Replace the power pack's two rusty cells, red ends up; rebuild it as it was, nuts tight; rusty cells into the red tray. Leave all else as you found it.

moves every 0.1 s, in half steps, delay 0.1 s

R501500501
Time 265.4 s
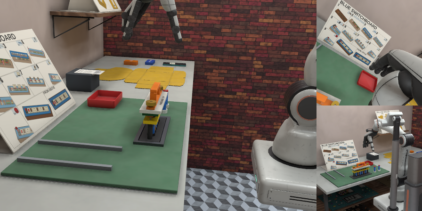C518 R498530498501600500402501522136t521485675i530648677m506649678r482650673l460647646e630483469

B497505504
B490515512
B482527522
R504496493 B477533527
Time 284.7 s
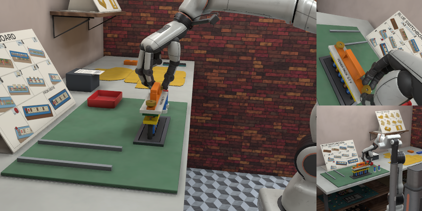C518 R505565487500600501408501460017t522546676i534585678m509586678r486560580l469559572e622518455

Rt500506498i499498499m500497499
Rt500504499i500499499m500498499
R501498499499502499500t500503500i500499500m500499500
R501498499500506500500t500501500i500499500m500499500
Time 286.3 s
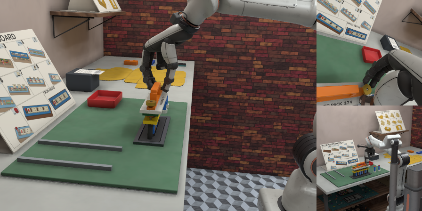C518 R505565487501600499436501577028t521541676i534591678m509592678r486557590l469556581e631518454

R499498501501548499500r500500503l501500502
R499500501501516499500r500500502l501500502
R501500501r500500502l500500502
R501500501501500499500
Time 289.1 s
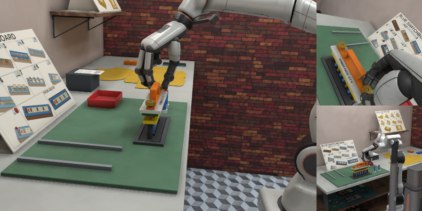C518 R505565487500600500408501460018t521547676i533586677m509587678r486561580l469559573e622518455

R500498500500520500500t501500500i500501500m500501500
R500498500500542500500t501499500i500502500m500502500
R501498499500558500500i500503500m500503500
R501500499500562500500t500499499i500503500
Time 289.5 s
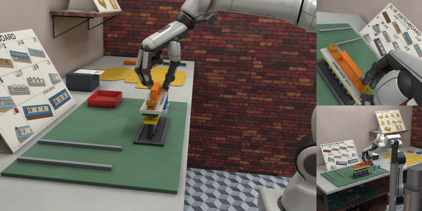C518 R505565487501600500401501488023t522544676i533588677m509590678r486560580l469559573e628518452

R501500499501562501500i500501500
R501498499501560501500
R501498499503560500500
R500500500501562499500i500501501r500499502l500499502
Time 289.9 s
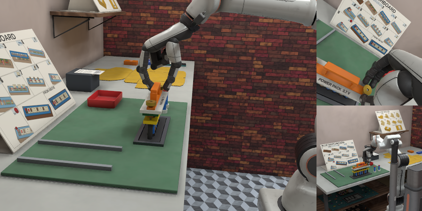C518 R505565487501600499406501534025t522543676i533589677m509591678r486560580l469559573e635519451

R499498501503562500500t500499501r500496504l500499504
R499498501503566500500t500498501i500502500m500501500r500498508l500498504
R500500500501576499500l501498508
R500500500501576499500r500499505l501498506
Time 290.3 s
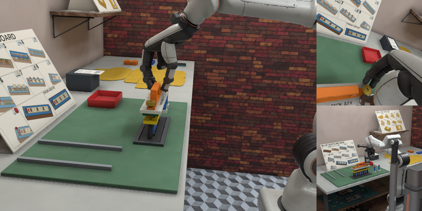C518 R505565487500600499436501577028t521542676i533591678m509592678r486557587l469557578e631518454

R500500500501548499500r500500503l500501504
R500500500500516497500r500500503l500500502
Rr500500503l501500502
Rr500500503l501499501
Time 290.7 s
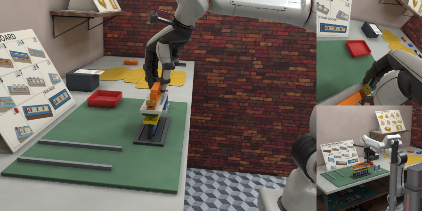C518 R504565487500600499454501589028t522542676i533591678m509592678r486556591l469556583e626518455

R501498501501498499500t500502500i500499500m500497500l501499501
Rt500504500i500496500m500495500
R501500501501496499500t500504500m500495500
R501500501500494500500t500503500i500496500
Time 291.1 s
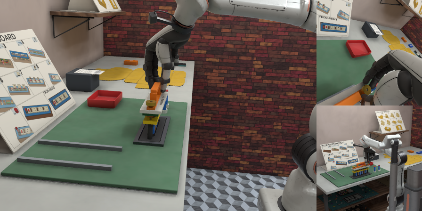C518 R505565487501600500453500588022t522544677i533588678m509588678r486556593l470556584e626518455

R501500501500488500500t500506498i500499499m500497498r500501499
R501500501500460500500t501516495i499495498m500493497r500501497l500500497
R501500501500434500500t502522493i499492497m500491496r500500496l501500496
R501498501500430503500t501522493i499491497m500491496r500500496l501501496
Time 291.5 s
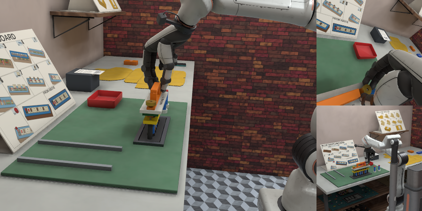C518 R505565487502600500425502566018t523547676i534587677m509586677r486557590l470556581e632518454

R501498501500436503500t501522493m499490496r500500496l501501496
R501498501500438503500i498491497r500500496l501501497
R501498501500438503500t500521493m500491496r499501496l500501497
R501496501497438503500t500520493r499501496l500501497
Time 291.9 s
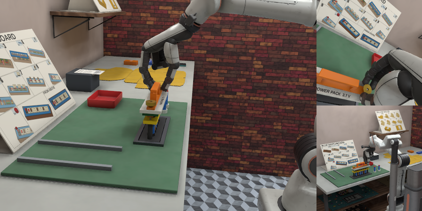C518 R505565487502600501404501530018t523547676i533587677m508586677r486557585l470557577e634519451

R499496501497440503500
R500498500499438501500t500519494i499492498r500501496l500501497
R500498500499438501500
R500498500499436501500
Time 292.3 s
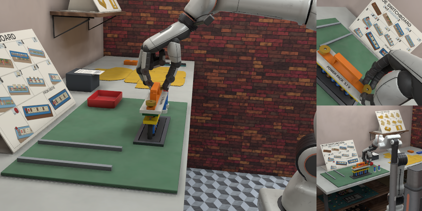C518 R505565487501600502401501483018t523547676i534587677m509586677r486558581l469558574e628518452

R500496500497448500500t500518494m499492497r500502499l500501498
R500498500497474500500i499493498l500501499
Rt499517495m500493497r499502499
Rt499516495r499502499
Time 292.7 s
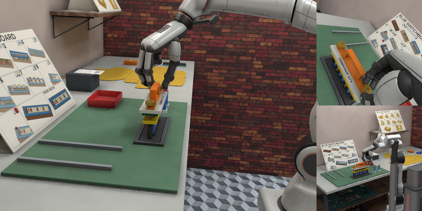C518 R505565487500600501408500460018t523547676i534587677m508586677r486560580l469559572e622518455

hold
Rt500509498i499496499m500496499r500500499
R501498499500506500500t500501500i500499500m500499500r500499500
R501498499500520500500t500499500i500501500m499501500
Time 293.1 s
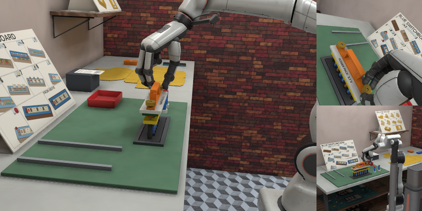C518 R505565487500600501407500464020t522545676i534587677m509587678r486560579l469560572e623518455

R500498500500542500500i500502500m499502500
R500498500500558500500t501499500i500503500m500502500
R500498497500562500500m500502500
R501498499501562501500t501499500i500501500
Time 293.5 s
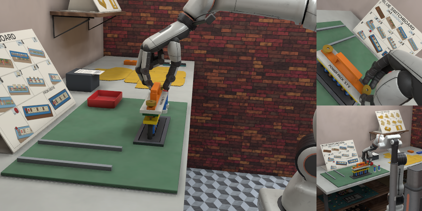C518 R505565487501600500400501506024t523544676i534590677m508589678r486560580l469560572e631518451

R501500499503562500500
R501500499503560500500t499499500m500501500r500499502l500499502
R500500500503562500500t499499500i500501500m501502500r500499505l501497504
R500498503501562501500t499499500r500499505l501497508
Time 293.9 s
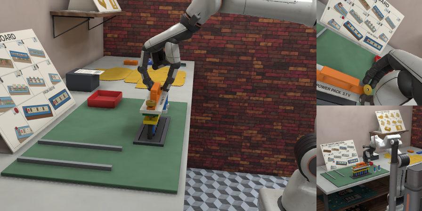C518 R505565487501600500411501545026t522543676i534590677m508590678r486559582l469558574e635519452

R499498501500568500500t499499500r500498509l501499505
R499498501501576499500t499499500l501500503
R499500501503574497500i500501500r500499507l501500502
R499500501503548497500r500500503l500500502
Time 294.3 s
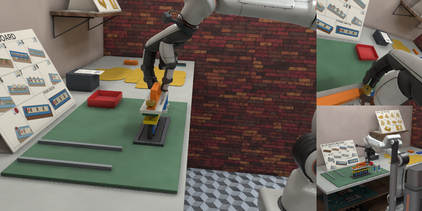C518 R504565487500600500451500587028t521542676i534591677m509591678r486557592l470556581e629518455

R500500500r500500502l500500502
Rr500500501l500500502
Rl501500502
Rt500502500i500499500m500497500l501499502
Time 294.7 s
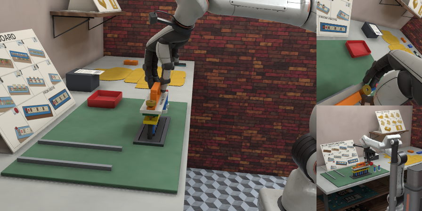C518 R504565487501600501453500588028t521542676i534591677m509591678r486557593l469556583e626518455

Rt500504500i500497500m500495500
R501500501499498501500t500504500
R501500501499494501500t500503500i500497500
R501498501500488500500t500503499i499500500m500498499
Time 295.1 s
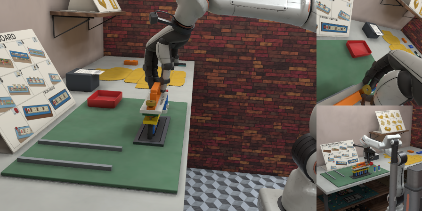C518 R504565487500600500451500587022t521545677i534588678m509587678r486557594l470555584e627518455

R501500501500460500500t501510497i499497499m500495498r500501497l500501497
R501500501500430500500t501513497i499496499m499494498r500500496l501501496
R504498501499426501500t500511497r500500496
R501498501499436501500t500513497i499495499m500494498r500500496l501501497
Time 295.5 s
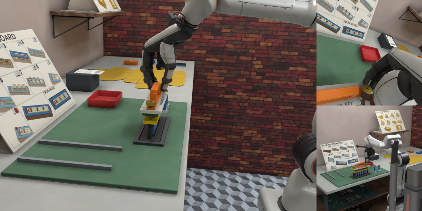C518 R505565487502600500420502560018t523547676i533588677m508586677r486557590l470556581e634518453

R501498501500438503500t499513496m500493497r500500496l501501497
R501498501500438503500t499516495i499493498m500491497r500500496l500501497
R501498501499440501500r500501496l500501497
R501498501499438501500t499516495i499493498r500501496l500501497
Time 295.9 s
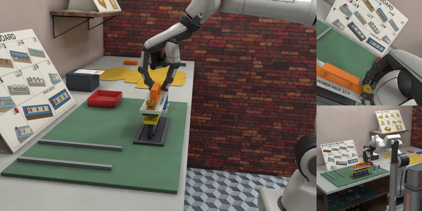C518 R505565487502600501401502517017t523548676i533587677m508585678r486557585l470558577e633518451

R500498500499438501500t499515496m500492497r500501496l500501497
R500498500499438501500t498513496i499494498m500493497r499501497l500501497
R500498500497434500500t498512497i500495499r499501497
R500498500497436500500t498510497i500497499m500495498r499502498
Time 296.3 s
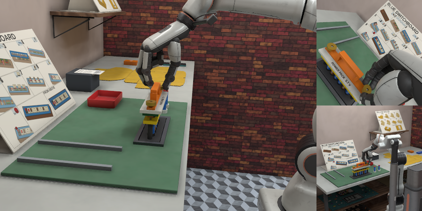C518 R505565487501600502405501469017t522547676i533586677m509585678r486559581l469559573e625518454

R500498500497456500500t498509497l500500499
Rt498508497i499498499m500496498r500502499
Rt498508498
R500498500499500499500i500498500
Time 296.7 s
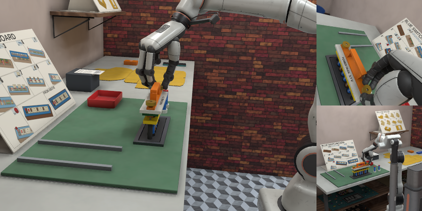C518 R505565487500600501413500451018t522546676i533586677m509585678r486561579l469559572e620518457

Rt498511497i500497499m500495498
Rt498513496i499496499m500494498
Rt498510497i499497499m500495498
R501498499500504500500t499504499i500499500m500498499
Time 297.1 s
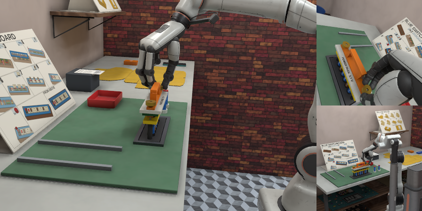C518 R505565487501600501413501451018t522547676i533586677m509586678r486561579l469559572e619518457

R501498499500510500500t500499500i501500500m500500499
R501498499500528500500t500499500i500501500m500501500
R500498500500552500500t500498500i500502500m500502500
R503498500500562500500t500498500i500503500m500502500
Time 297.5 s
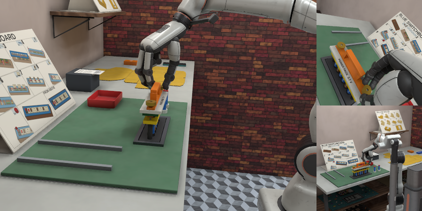C518 R505565487502600500403501477023t521543677i534588677m509587678r486561579l469559572e624518454

R501498499501564501500t501498500i500503500m500503500
R501498499501562501500i500501500
R503498500501560501500m500502500r500499501l500499501
R501500501501560501500i500501500m500502500r500500505l501498505
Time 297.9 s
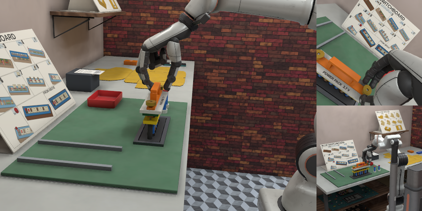C518 R505565487501600499402501518026t522542677i534590677m509590678r486560580l468559572e633518451

R500500500503560500500r500498505
R500500500503560500500t499499500r500498509l501498508
R500498500501562499500r500498507l500499505
R500498500501572499500r500499507l500500504
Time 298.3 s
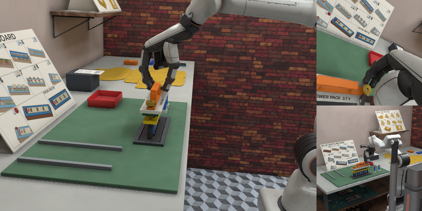C518 R505565487501600499420501560028t521541676i534591678m509591678r486558589l469556581e634519453

R499500501501580499500r500500503l501500502
R499500501501564499500r500500503l501500502
R500500500503532497500l501500502
Rl500499502
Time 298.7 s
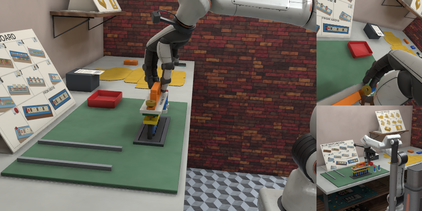C518 R505565487500600500455500589029t521541676i534591678m509592678r486558594l470556584e627518455

hold
hold
R500498500500496500500t500505500i500497500m500496500l501500500
R500498500500494500500
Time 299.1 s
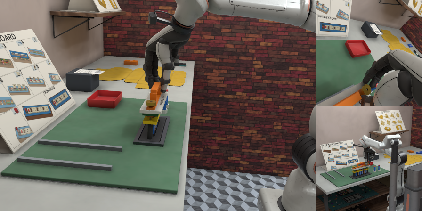C518 R504565487501600500453500588024t521544677i534590678m509589678r486557594l470555584e626518455

R501498501500494500500i500497500m500496500
R501500501500488500500t500502499i499500500m500499499
R501500501499460501500t501511497i499496499m500495498r500500497l500500498
R501500501499432501500t502518495i499493498m500492497r500500496l501500496
